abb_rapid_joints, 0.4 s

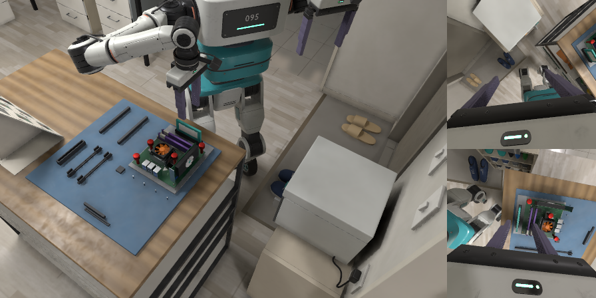R joints 90 67 -63 127 -73 111 27, 331 -280 182, 1 0 -100, 58 -81 0, 60. L joints 129 35 -86 102 128 -107 74, 347 136 327, 0 0 -100, 0 -100 0, 128. Torso joints 353. Base. Camera 1029 -497 903, -56 28 -78, 38 92 6
T_ROB_R: MoveAbsJ [89.7,67.2,-62.8,127.1,-73.3,110.9,27.4], vmax, fine, tool0;
T_ROB_R: g_MoveTo 60.1;
T_ROB_L: MoveAbsJ [128.7,35.3,-85.7,102.4,128.1,-107.4,74.4], vmax, fine, tool0;
T_ROB_L: g_MoveTo 128.0;
Set_torso [353.3];
Set_base [0.0,0.0,0.0];

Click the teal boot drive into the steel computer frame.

T_ROB_R: MoveAbsJ [92.2,66.5,-64.6,125.7,-72.6,111.2,27.1], vmax, fine, tool0;
T_ROB_L: MoveAbsJ [128.8,35.3,-85.7,102.2,128.2,-107.6,74.3], vmax, fine, tool0;
Set_torso [351.5];
